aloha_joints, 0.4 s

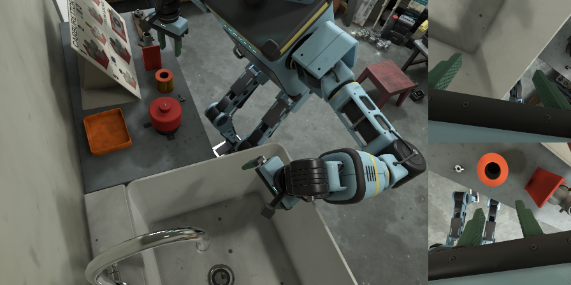R joints 147 38 -86 129 -65 93 -108, 355 -126 141, 0 0 -100, 35 -94 0, 48. L joints 93 81 -39 107 114 -98 34, 434 398 116, 2 -42 -91, 6 -90 42, 110. Torso joints 298. Base. Camera 782 568 878, -37 -38 -85, -78 62 6
[1.625, 1.407, -0.686, 1.868, 1.984, -1.712, 0.590, 1.00, 2.557, 0.664, -1.499, 2.250, -1.126, 1.615, -1.890, 0.44, 0.298, 0.000, 0.000, 0.000]

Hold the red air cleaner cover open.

[1.833, 1.106, -0.855, 1.843, 1.913, -1.733, 0.751, 1.00, 2.555, 0.665, -1.500, 2.251, -1.128, 1.613, -1.891, 0.44, 0.299, 0.000, 0.000, 0.000]
